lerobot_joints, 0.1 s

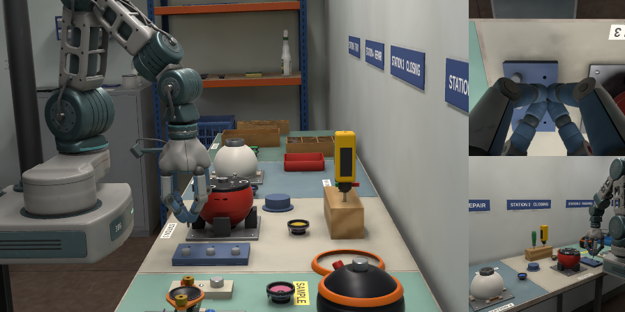R joints -90 112 3 138 0 38 -67, 298 69 87, 0 0 -100, 70 71 0, 4, tips 0 -11 157, 12 0 157, 0 12 157, -11 0 157. Torso joints 578. Base. Camera 508 -1192 467, -8 98 -20, 100 8 -4
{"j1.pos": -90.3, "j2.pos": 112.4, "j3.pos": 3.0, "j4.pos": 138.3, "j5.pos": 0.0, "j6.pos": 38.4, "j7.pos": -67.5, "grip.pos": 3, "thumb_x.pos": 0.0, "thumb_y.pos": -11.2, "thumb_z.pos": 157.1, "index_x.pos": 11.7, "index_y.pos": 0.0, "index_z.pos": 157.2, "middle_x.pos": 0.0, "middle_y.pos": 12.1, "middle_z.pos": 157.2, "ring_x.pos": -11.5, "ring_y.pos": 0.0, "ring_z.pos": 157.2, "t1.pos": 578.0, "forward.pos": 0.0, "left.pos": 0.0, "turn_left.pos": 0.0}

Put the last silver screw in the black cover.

{"j1.pos": -91.4, "j2.pos": 108.8, "j3.pos": -4.1, "j4.pos": 135.5, "j5.pos": 0.0, "j6.pos": 48.6, "j7.pos": -62.9, "grip.pos": 0, "thumb_x.pos": 0.0, "thumb_y.pos": -5.9, "thumb_z.pos": 154.4, "index_x.pos": 2.7, "index_y.pos": 0.0, "index_z.pos": 152.5, "middle_x.pos": 0.0, "middle_y.pos": 3.2, "middle_z.pos": 152.5, "ring_x.pos": -2.6, "ring_y.pos": 0.0, "ring_z.pos": 152.5, "t1.pos": 578.0, "forward.pos": 0.1, "left.pos": 0.0, "turn_left.pos": 0.0}
